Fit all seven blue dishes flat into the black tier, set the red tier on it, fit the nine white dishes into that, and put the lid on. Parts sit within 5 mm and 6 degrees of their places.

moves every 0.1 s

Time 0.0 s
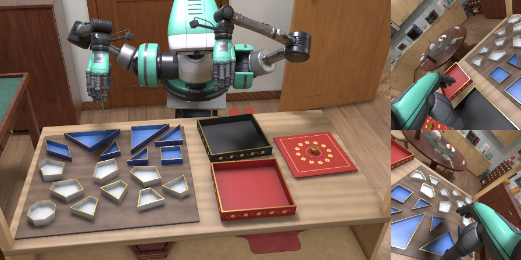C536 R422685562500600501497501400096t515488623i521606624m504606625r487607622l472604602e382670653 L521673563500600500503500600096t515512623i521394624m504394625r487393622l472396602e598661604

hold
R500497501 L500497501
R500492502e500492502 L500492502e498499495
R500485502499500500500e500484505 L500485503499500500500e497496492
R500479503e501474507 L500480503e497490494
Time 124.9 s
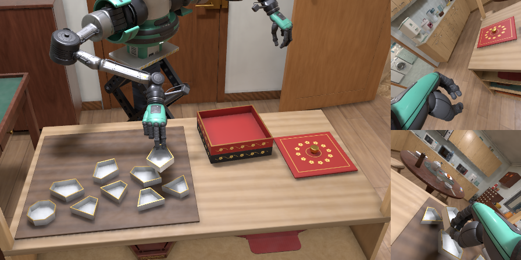C536 R476712520500593464501464407000t515539624i524552625m505553625r490543556l478542551e391646570 L594687668500600500422500562013t515467624i524440625m507439625r490460566l478461560e550658763

R554500524500514500500t502518493i497489495e572497480
R551498527500514500500e574497488
R549499530500514501500e571499495
R548499531500514501500e571499502
R548499532500513500500e570501509
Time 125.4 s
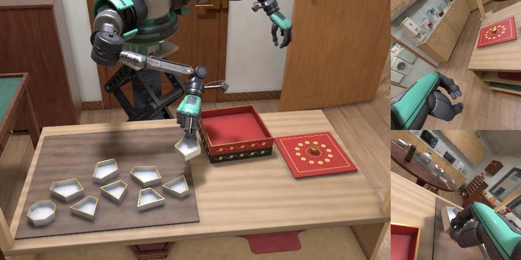C536 R499712533491593465480464409000t515539624i524552625m505553625r490543556l478542551e428645565 L594687668500600500422500562013t515467624i524440625m507439625r490460566l478461560e550658763

R548498532500513500500
R547499533500513500500
R547500534500513500500
R546499532500513500500e560510533
R541500529500511501500e554503537
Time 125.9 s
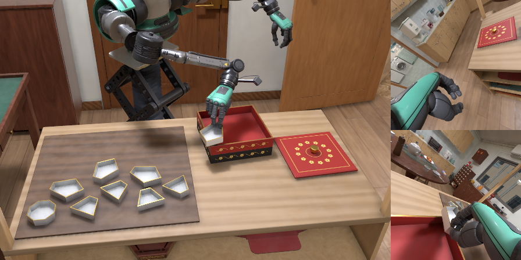C536 R523712550483593468459464416000t515539624i524552625m505553625r490543556l478542551e461650577 L594687668500600500422500562013t515467624i524440625m507439625r490460566l478461560e550658763

R533500523499509500500e544503535
R522503515499506499500e528506526
R511507509500504500500e516508517
R504505503
hold
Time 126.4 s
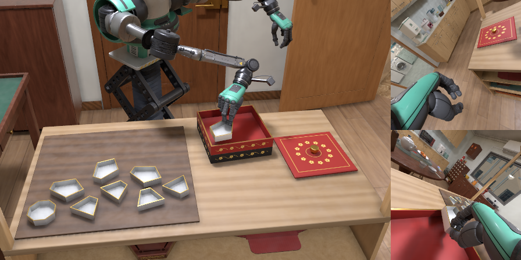C536 R533714558479593470450463421000t515539624i524551625m505553625r490543556l478542551e475652589 L594687668500600500422500562013t515467624i524440625m507439625r490460566l478461560e550658763

hold
R500499500
R500500500499500500500
R501502499497503500500
R501505498496505501500
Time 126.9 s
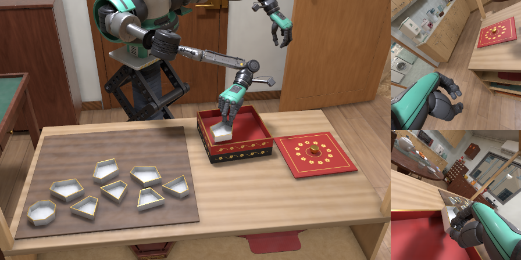C536 R533714557479593469449462423000t515539624i524551625m505553625r490543556l478542551e475653590 L594687668500600500422500562013t515467624i524440625m507439625r490460566l478461560e550658763

R501508499497504501500
R500510500
R500512500
R499514500
R499514500
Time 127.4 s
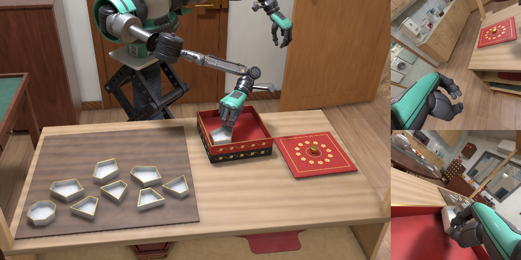C536 R533721557477592467447460425000t515539624i524551625m505553625r490543556l478542551e478658594 L594687668500600500422500562013t515467624i524440625m507439625r490460566l478461560e550658763

R499513499
R498510497
R497506496
R497503497
R498502499
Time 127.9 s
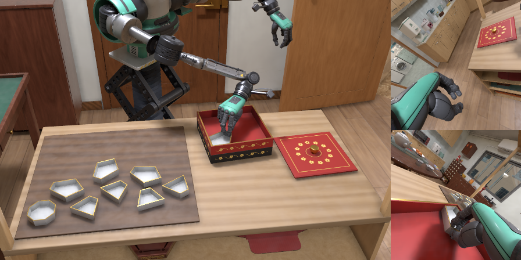C536 R532725556477592467447460425000t515539624i524551625m505553625r490543556l478542551e477660595 L594687668500600500422500562013t515467624i524440625m506439625r490460566l478461560e550658763

hold
R500500500
hold
hold
Rt502513495i497492496m500493496
Rt501504499i499498499m500498499
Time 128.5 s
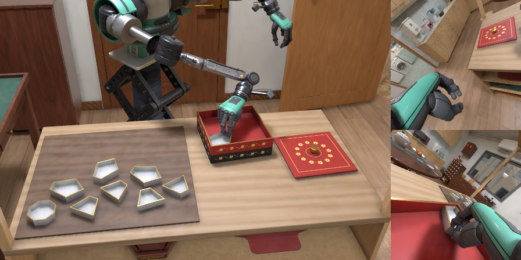C536 R532725555477592467447460425000t515539624i524552625m505553625r490543556l478542551e477661595 L594687668500600500422500562013t515467624i524440625m507439625r490460566l478461560e550658763

Rt500499500i500501500m500501500
Rt500499500i501501500m500501500
Rt500498500i500501500m500502500
Rt500498500i500502500m500502500
Rt500495500i500507500m500504500r500499502l500499501
